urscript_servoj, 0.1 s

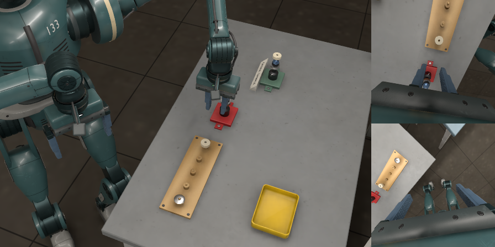R joints 112 15 -87 91 -69 98 -103, 416 -7 276, 0 0 -100, 0 -100 0, 110. L joints -29 110 20 113 102 -74 -25, 381 393 124, 0 0 -100, -82 -58 0, 34. Torso joints 389. Base. Camera 1055 -148 1046, -55 36 -76, 54 84 0
servoj([1.9462, 0.2679, -1.5269, 1.5824, -1.2033, 1.7046, -1.7941]) # right
rq_move(0) # right
servoj([-0.5092, 1.9142, 0.3477, 1.9742, 1.7801, -1.2884, -0.4351]) # left
rq_move(176) # left
set_torso([0.389])
set_base([0.000, 0.000, 0.0000])

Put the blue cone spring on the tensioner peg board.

servoj([1.9463, 0.2673, -1.5274, 1.5811, -1.2039, 1.7050, -1.7949]) # right
servoj([-0.2313, 1.6846, 0.2245, 1.9758, 1.6676, -1.5274, -0.5247]) # left
